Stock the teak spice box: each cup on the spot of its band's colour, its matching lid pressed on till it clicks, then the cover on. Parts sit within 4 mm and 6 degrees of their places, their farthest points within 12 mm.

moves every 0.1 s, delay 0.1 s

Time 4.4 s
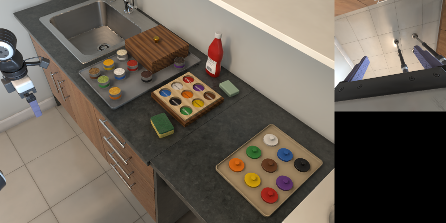C548 R392677418500600500564500423110e311643389

hold
B503500500
B511500500
B523500500
B536500500
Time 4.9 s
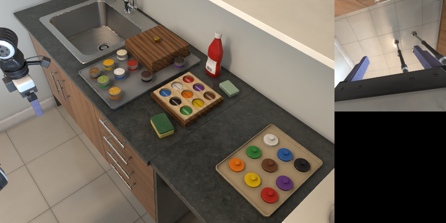C548 R395676421500600500564500423110e314643392

B547500500
B555500501
B562500501
B567500500
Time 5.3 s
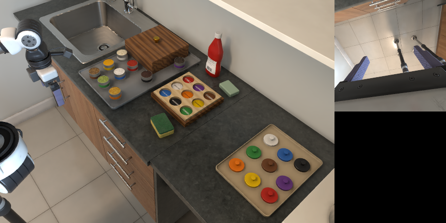C548 R412676435500600500564500423110e331643405

B570500500
B570500500
B568500501
B564500501
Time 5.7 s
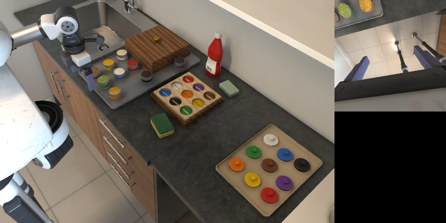C548 R434677453500600500564500423110e353643424

B559500501
B551500500
B542500500
B531500500
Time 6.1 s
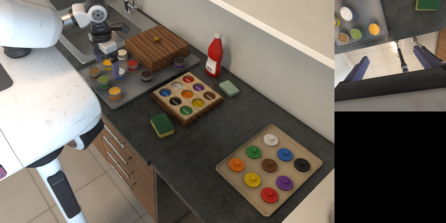C548 R451677467500600500564500423110e369643438

B519500500
B508500500
hold
hold
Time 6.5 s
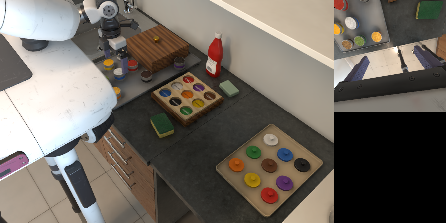C548 R454677470500600500564500423110e373643441

hold
hold
hold
hold
R503505506500499500460
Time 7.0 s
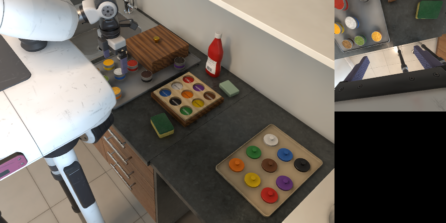C548 R454677470500600500564500423110e373643441

R508511513500497500460
R514520524500494500460
R519528533500492500500
R522534538500491500500
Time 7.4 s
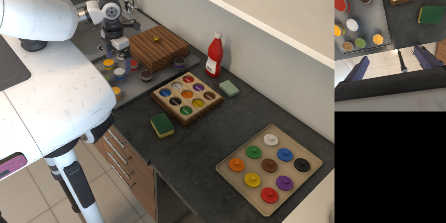C548 R458682477500600500569500427103e377645448

R523537539500491500472
R523539539501491500500
R522541538501491500500e522512525
R522541537501491500500
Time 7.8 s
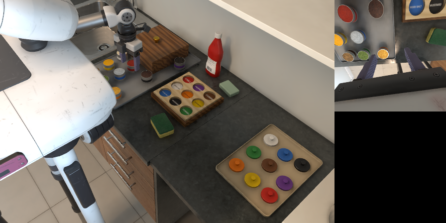C548 R467698493500600499577500437068e386650459

R522541537501492500500
R521541535501492499500
R519540532501492499500
R514531524501494500500
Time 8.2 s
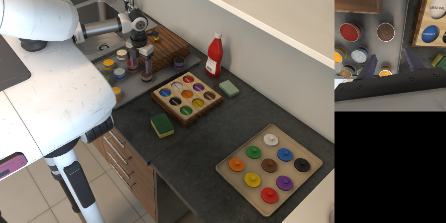C548 R475714507500600499584500446068e396657468

R509520516501496500500
R504510508
hold
R500500501
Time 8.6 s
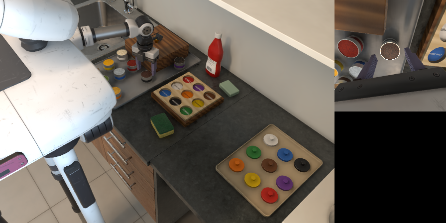C548 R478722513500600500587500450068e399660471

hold
R500500500
R500504499
R499509499
R499516500
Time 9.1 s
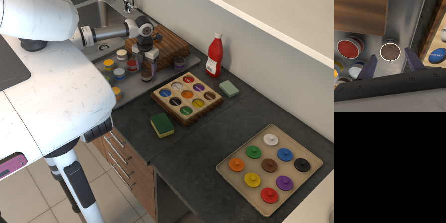C548 R478723513500600500587500450068e399661471

R500519500
R500516500
R500509500500500500460
R500504500500500500460
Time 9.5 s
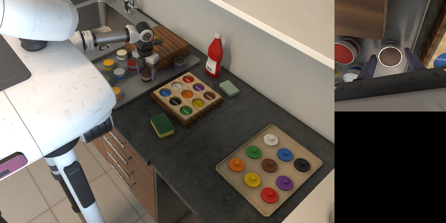C548 R478729513500600500587500450068e399664471

R500503500500500500460
hold
R500500500500500500460
R500500500500500500460
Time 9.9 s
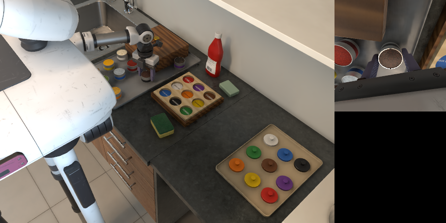C548 R478730513500600500587500450051e399664471

R500500500500500500490
R500500500500500500490
R500500500500500500490
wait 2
R501494499
R502488497
R507480491
R513475483
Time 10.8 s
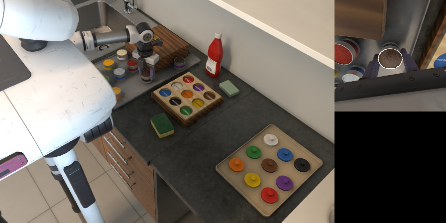C548 R479727512500600500587500450051e399662471

R523475473
R529479465
R533486460
R535492458
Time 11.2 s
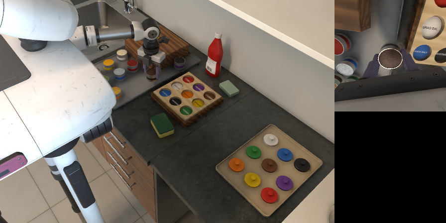C548 R488718501500600500587500450051e404656473

R536497457
R536501457
R533504460
R529506464e529506511
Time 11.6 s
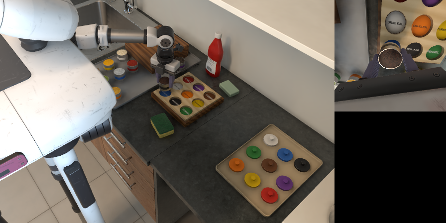C548 R503717483500600500587500450051e415655478

R522505473e522506508
R514504482e515504505
R506502492e507501502
Re502498500
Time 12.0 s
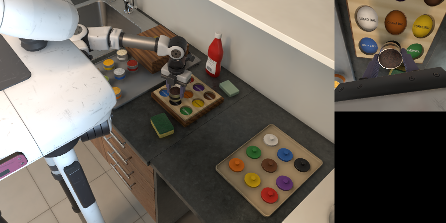C548 R511719473500600500587500450051e422657480

hold
hold
hold
R500500500
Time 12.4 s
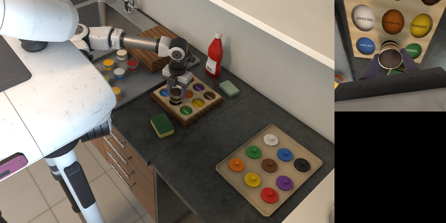C548 R512719473500600500587500450051e422656480

R500502500
R500506500
R499510500
R499512500
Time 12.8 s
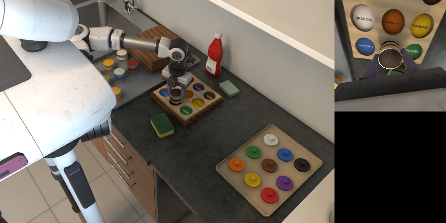C548 R511721473500600500587500450051e422657480

R499511501
R500508500
R500505500500500500517
R500503500
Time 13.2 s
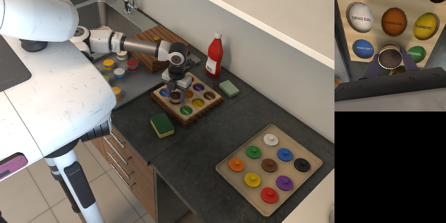C548 R511725473500600500587500450051e422659481

hold
hold
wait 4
R500494500
R500486501
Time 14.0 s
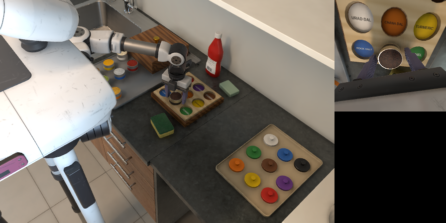C548 R511725473500600500587500450068e422659481

R500476503500499500500
R501470508500497500500
R502473520500492500500
R504481532500488500500
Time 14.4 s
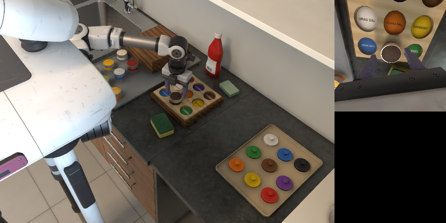C548 R512715476500600500588500453068e422654480

R505491543500484500500
R505499549500481500500
R505504552500480500500
R505505553500480500500
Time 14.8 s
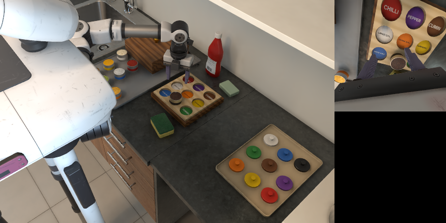C548 R513712494500600500597500475068e425653481

R506507553500480500500
R505509553501479500500
R506511553501480500500
R506512552501480500500
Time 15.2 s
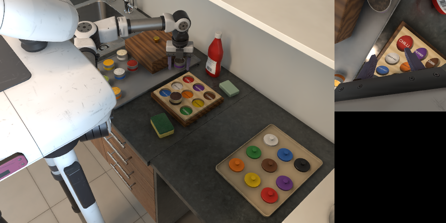C548 R515715515500600499600500504068e433656483

R506513549500481500500
R505514545501482500500
R504512535501487500500
R503509523501492500500
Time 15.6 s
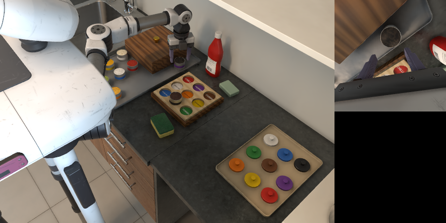C548 R516720535500600499596501529068e444659484

R501505511501496500500
hold
hold
hold
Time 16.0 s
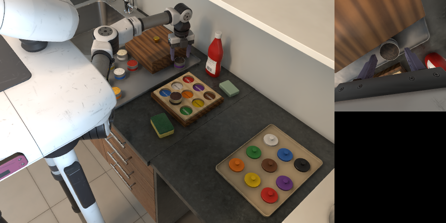C548 R517722539500600500594500534068e446660484

R500504500
R499509500
R498516500
R499519500
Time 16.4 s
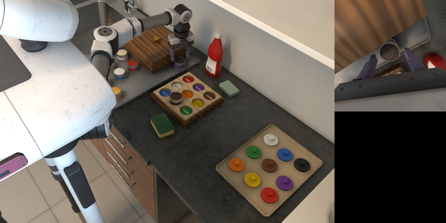C548 R516724539500600500594500534068e445662484

R500516500
R500510500500500500460
R500504500500500500460
R500502500500500500460
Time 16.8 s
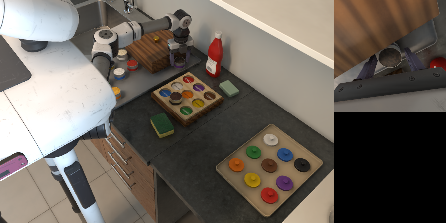C548 R516730539500600500594500534066e445664484

R500501500500500500460
R500501500500500500490
R500501500500500500490
R500501500500500500490
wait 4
R500495500
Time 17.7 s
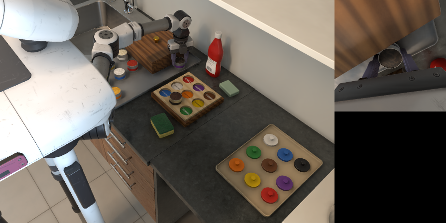C548 R516730539500600500594500534051e446664484

R500487500
R500474500
R500465499
R502461494
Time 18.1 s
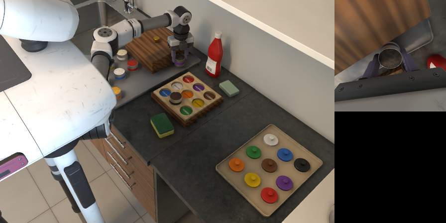C548 R516721539500600500594500534051e445660484

R504463487
R508474474
R512486462
R516498453
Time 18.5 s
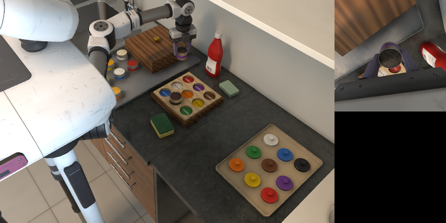C548 R519710529500600500594500534051e442653483

R520505448
R523510447
R525512449
R526514454
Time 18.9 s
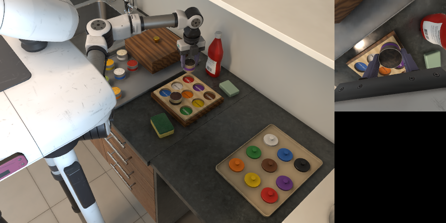C548 R529713508500600500594500534051e443653483

R524514460
R518512471
R512509482e508507501
R506504491e504507501
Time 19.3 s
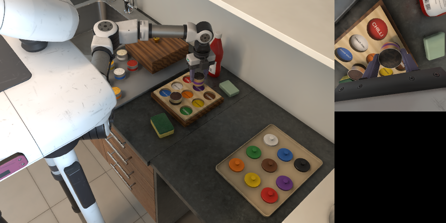C548 R537719496500600500594500534051e448655484

Re500502500
hold
hold
R499504501
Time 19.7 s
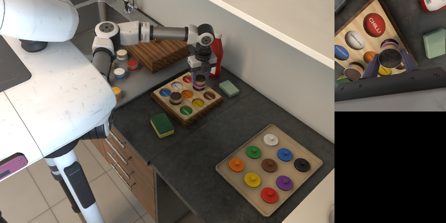C548 R537719495500600500594500534051e448656484

R499509502
R499513502
R500513501
R500511500
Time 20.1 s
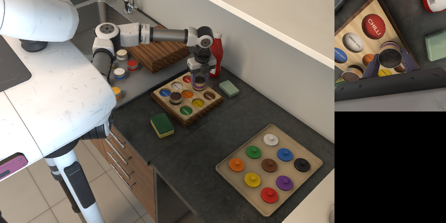C548 R537723496500600500594500534051e448658484

R500508500500500500517
hold
R500501500
hold
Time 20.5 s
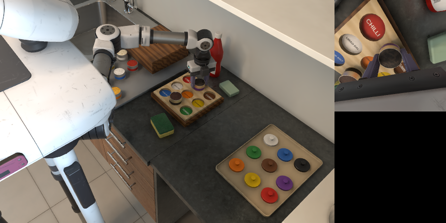C548 R537725495500600500594500534062e448659484

hold
hold
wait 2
R500494500
R500487500
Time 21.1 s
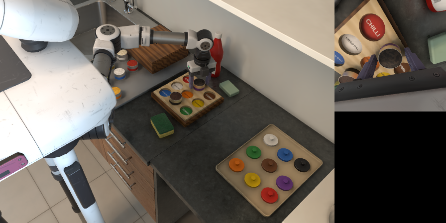C548 R537725495500600500594500534068e448659484

R498476500
R495469500500501500500
R485468499500502500500
R473474497500504500500
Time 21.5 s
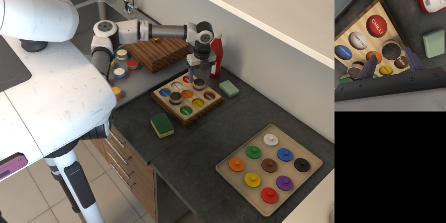C548 R534714495500600500594500533068e445653483

R459485496500505500500
R449494496500507500500
R443501496500508500500
R441504495500508501500
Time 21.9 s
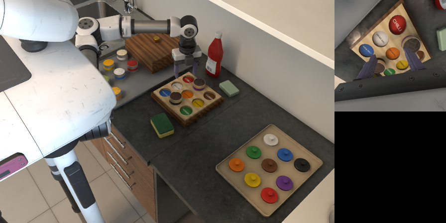C548 R515710493501600500597499524068e426650480

R441505494500508501500
R441506494499508500500
R441508495499508500500
R442509495499508501500
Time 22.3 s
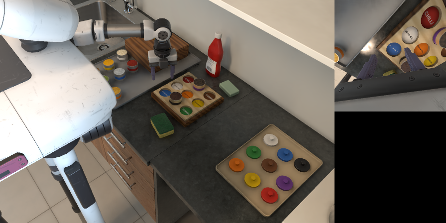C548 R491712490501600500599499513068e403652472

R442509495500508501500
R442510495500508500500
R442511495500508500500
R443512495499507501500
